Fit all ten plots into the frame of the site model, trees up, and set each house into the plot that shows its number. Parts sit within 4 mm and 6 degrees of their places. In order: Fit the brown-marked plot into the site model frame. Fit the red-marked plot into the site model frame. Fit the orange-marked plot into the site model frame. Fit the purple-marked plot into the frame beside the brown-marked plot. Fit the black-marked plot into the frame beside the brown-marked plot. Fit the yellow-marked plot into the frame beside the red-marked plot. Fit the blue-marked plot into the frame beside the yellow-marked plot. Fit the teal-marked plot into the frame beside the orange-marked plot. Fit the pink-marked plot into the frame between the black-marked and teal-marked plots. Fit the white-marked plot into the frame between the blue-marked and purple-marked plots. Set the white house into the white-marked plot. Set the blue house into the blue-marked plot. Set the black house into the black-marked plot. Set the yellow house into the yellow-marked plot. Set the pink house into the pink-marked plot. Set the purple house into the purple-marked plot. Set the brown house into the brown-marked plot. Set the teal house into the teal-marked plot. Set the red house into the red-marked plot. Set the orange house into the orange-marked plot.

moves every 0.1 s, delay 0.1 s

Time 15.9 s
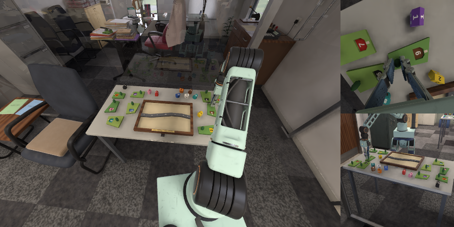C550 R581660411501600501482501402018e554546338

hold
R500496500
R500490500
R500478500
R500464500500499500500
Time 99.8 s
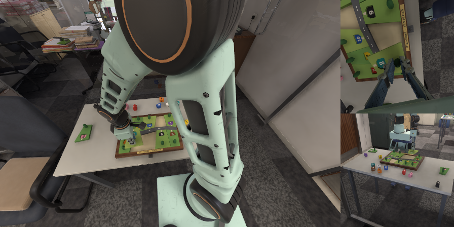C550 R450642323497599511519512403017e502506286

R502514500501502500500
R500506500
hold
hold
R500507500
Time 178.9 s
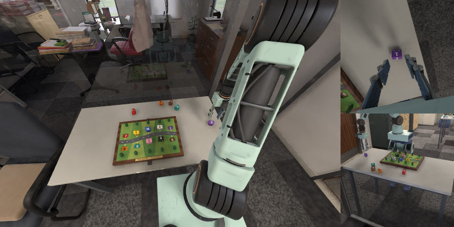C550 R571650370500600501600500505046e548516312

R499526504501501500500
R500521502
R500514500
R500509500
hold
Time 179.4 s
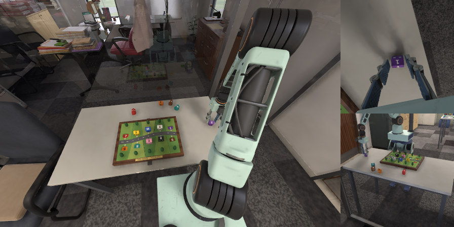C550 R570661371500600502600500504046e550522320

R500501500
hold
hold
R500500500500500500478
hold
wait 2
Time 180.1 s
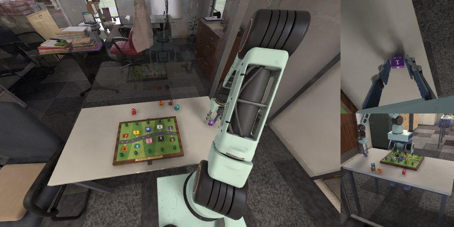C550 R570662371500600502600500504036e550522320

hold
hold
R500497500
R501492501
R501482500
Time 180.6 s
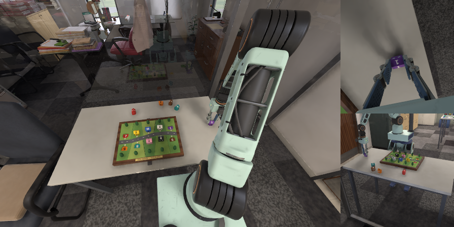C550 R570662371500600502600500504033e550522320

R500470500
R495461499
R486460498499499500500
R471468495499498499500
R455481492499497500500
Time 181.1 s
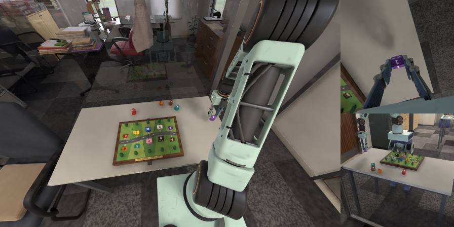C550 R568645371500600502600500504033e545514311

R444491490499496500500
R441497490499496500500
R439500490501496501500
R439500490504496502500
R439500489505496502500
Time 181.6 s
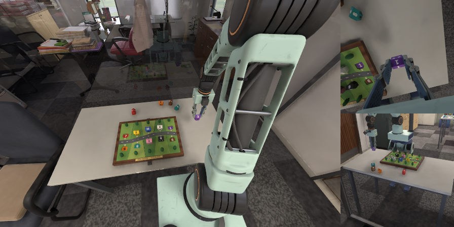C550 R538639365500600502599499511033e533508302

R439500489506496501500
R442503490506496501500
R448507491505496502500
R461515494504497502500
R477524496503498501500
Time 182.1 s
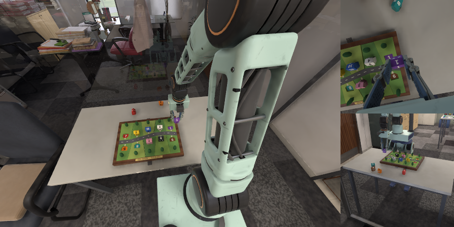C550 R506641360498599513598500518033e523505296

R489524498502499501500
R497518500502500501500
R500509500
R500503500
hold
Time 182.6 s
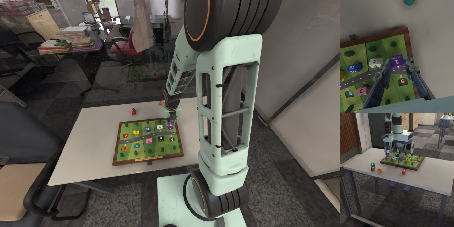C550 R499651358496599517598500520033e518508302

hold
R501499499502500501500
R501498498504500501500
R501497496507499501500
R500496495509499502500
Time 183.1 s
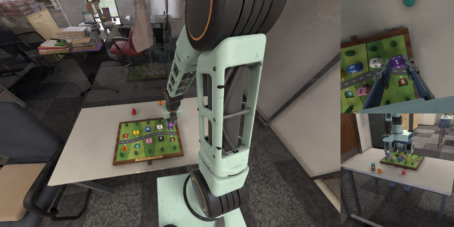C550 R499650358495598521598501520033e518508300

R500496496507500502500
R501499497504500501500
R500505499
R500510500501500500500
R500510500
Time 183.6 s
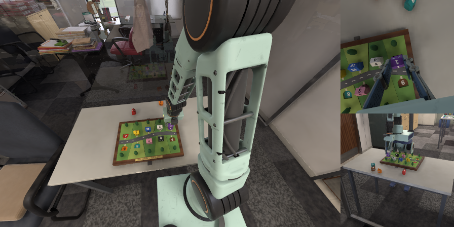C550 R499651356493595530598501521033e517506296

R500508500
R500505500
R500503499
R501501498499500500500
R501500498498500499500
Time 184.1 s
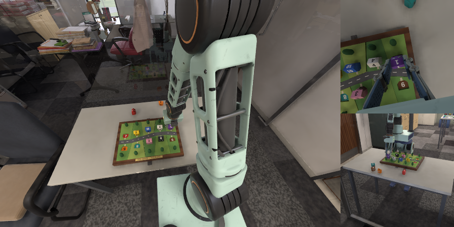C550 R499654356493595530598501521033e514508300

R500501501493500498500
R498502504489500498500
R499503505490500499500
R499503504494500499500
hold
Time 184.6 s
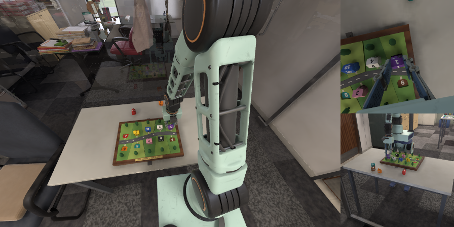C550 R499655357496599516598501520033e517510304

hold
hold
hold
R500500500500500500513
hold
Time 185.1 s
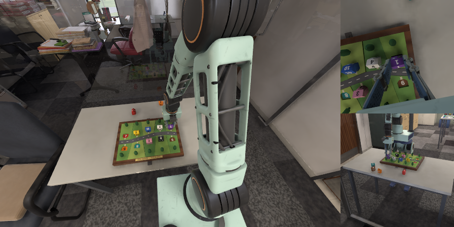C550 R499655358496599516598501520033e517510306

hold
hold
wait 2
R500496500499500500500
R500491500
R501484501498500500500
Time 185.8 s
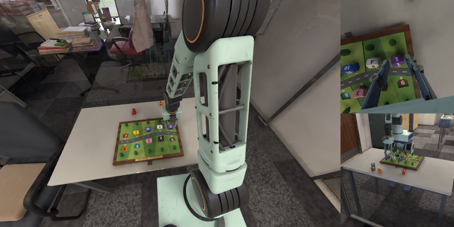C550 R499655357496599515598501520046e518510305

R501479502497499499500
R500479510497495499500
R500483521496490498500
R501490535495483498500
R502497546495477498500
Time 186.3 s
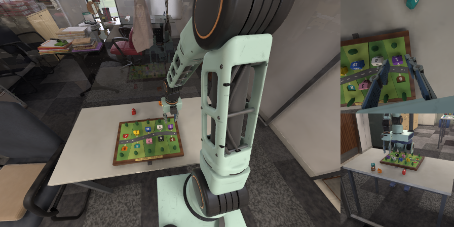C550 R499645362497599510596500528046e521508303

R502502552495474498500
R502503556496472498500
R502504557498472499500
R502503557500472500500
R501503554501473500500
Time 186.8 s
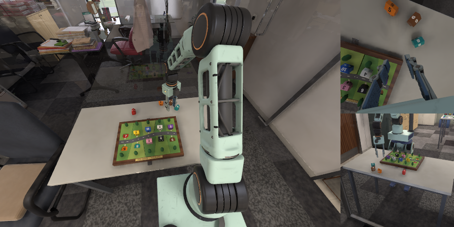C550 R501645390499600500571501570046e525523324

R502503550501476500500
R501502541502480500500
R501501533502484500500
R500500522501489500500
R500501513501494500500
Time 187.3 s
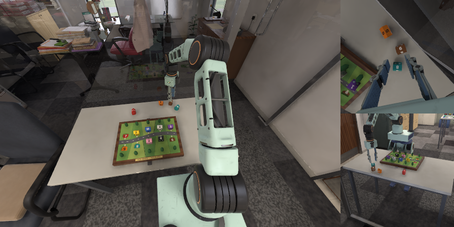C550 R501646415500600499536501593046e526541339

R500500505501497500500
hold
hold
R498505502
R496512502
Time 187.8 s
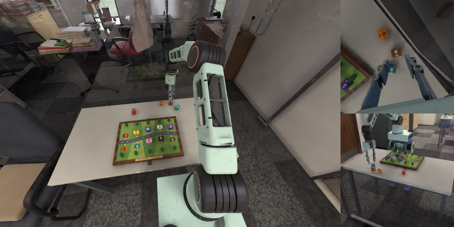C550 R501646418500600500530500595046e526544341

R494521502501501501500
R494526502
R496526501
R498521501
R500514500
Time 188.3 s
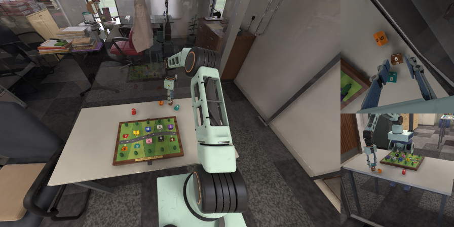C550 R499656419499600500531500595046e525550344

R500508500
R500504500
hold
R500500500
hold
R500500500501500500478
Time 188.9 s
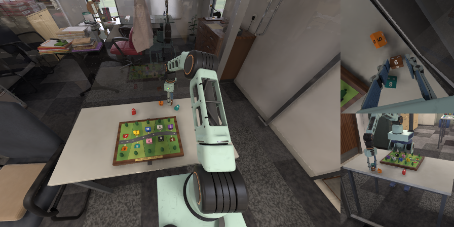C550 R499662419499600501531500595046e524552345

hold
hold
hold
hold
hold
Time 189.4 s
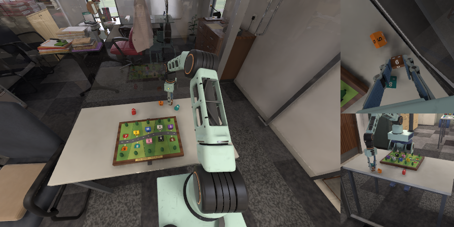C550 R499662419499600502531499595033e524551345

R500499500
R500494500
R500486501
R500472500
R500461498499498500500
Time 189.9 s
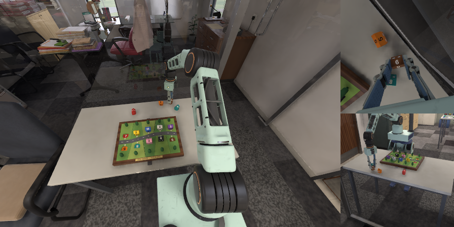C550 R499659420499600502531499595033e525550344

R500459487499490500500
R501465475500481500500
R502477460500472499500
R501488449499464499500e519465472
R501496445499460500500e520469472
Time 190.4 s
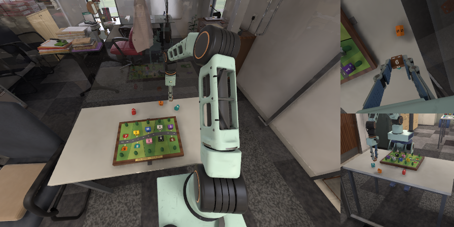C550 R499640406500600502496498600033e529533334

R502499445499459500500e517473473
R501500444498459500500
R502500444496460500500
R502500445495460500500
R502500445494460500500
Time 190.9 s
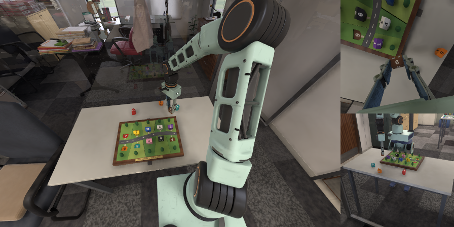C550 R500639375500600499427500569033e538518318

R503500444494459501500
R503501445494460502500
R502504448494462502500
R502509453493465502500
R502518466494475502500
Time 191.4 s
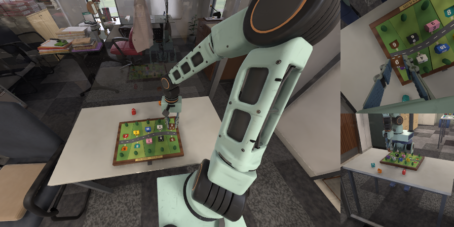C550 R502640348502600492400503506033e543511306

R501526480495485502500
R499523492497493501500
R499515498
R500507500
hold
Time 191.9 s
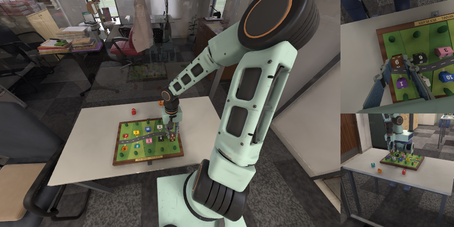C550 R502651337503599485402500479033e546515313

hold
R500500500
hold
R500503500499500500500
R501508501
R501510501499501499500
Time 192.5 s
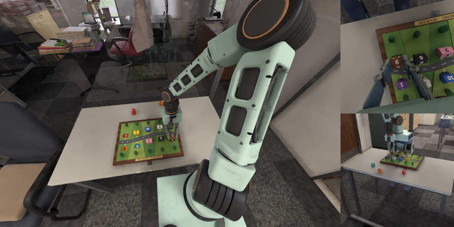C550 R502652337503599485402500479033e545516314

R500508500
R500506500500500500500
R500504500
R499502501
R499501502502500500500
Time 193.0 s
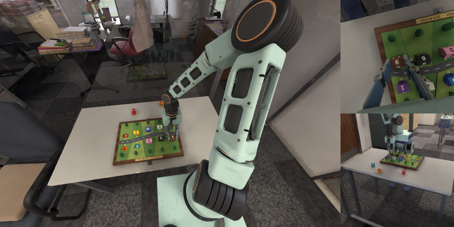C550 R502656338504599484402500480033e545519317

R500501502505500501500
R501502499509500502500
R501503498511500502500
R501503498508500501500
R501502499504500501500
